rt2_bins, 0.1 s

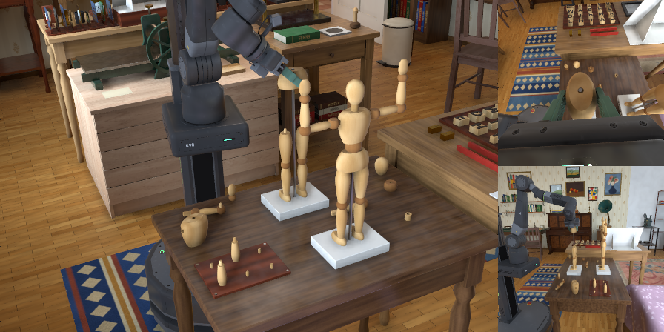R 492 177 1123, -13 71 -69, 98 20 2, 50. Base. Camera 1894 -256 1638, -87 19 -46, 24 97 -5

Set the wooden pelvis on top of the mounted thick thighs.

0 128 128 117 128 128 128 161 128 128 128
